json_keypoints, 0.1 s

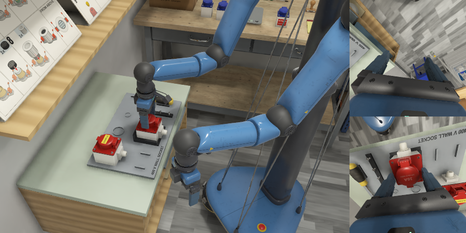R 535 -191 109, 0 0 -100, 67 74 0, 71. L 568 172 123, 0 0 -100, 0 100 0, 94. Base. Camera 868 694 1025, -33 -64 -69, -89 46 -1
{"right": {"points": [535.5, -190.7, 228.8, 504.8, -224.8, 108.9, 566.2, -157.1, 108.8]}, "left": {"points": [568.0, 172.1, 242.9, 568.1, 229.4, 123.1, 568.1, 115.4, 122.8]}, "base": [0.0, 0.0, 0.000]}

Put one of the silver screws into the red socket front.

{"right": {"points": [535.9, -190.7, 257.5, 505.0, -224.8, 137.6, 566.5, -157.1, 137.4]}, "left": {"points": [567.8, 172.2, 243.2, 567.9, 229.5, 123.3, 567.8, 115.5, 123.0]}, "base": [-0.1, 0.1, 0.000]}
